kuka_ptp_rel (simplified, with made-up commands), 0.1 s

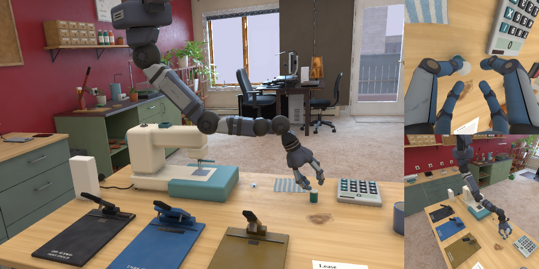R joints -44 34 60 0 -66 45, 433 421 845, 34 33 -88, 94 -7 33, 45, tips 0 -31 147, 31 0 147, 0 31 147, -31 0 147. Torso joints 497. Base. Camera 1111 -503 1345, -81 53 -26, 56 83 -7

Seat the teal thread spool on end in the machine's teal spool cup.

PTP_REL {A1 -0.10, A2 -0.06, A3 -0.75, A4 0.11, A5 0.81, A6 -0.01}
GRIP(45.3)
